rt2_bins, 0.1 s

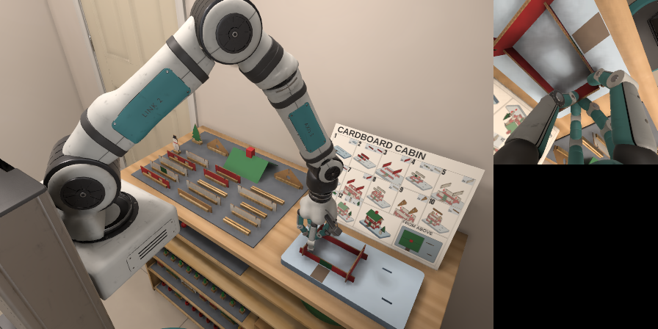R 470 -310 868, 3 -1 -100, 9 100 -1, 2, tips 0 -5 146, 41 -13 147, 6 9 145, -6 9 146, -41 -13 147. Base. Camera -161 -499 1577, 67 45 -59, 55 -84 -1

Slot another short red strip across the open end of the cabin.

0 128 128 128 128 128 128 255 128 128 128 128 128 128 128 128 128 128 128 128 128 128 128 128 128 128
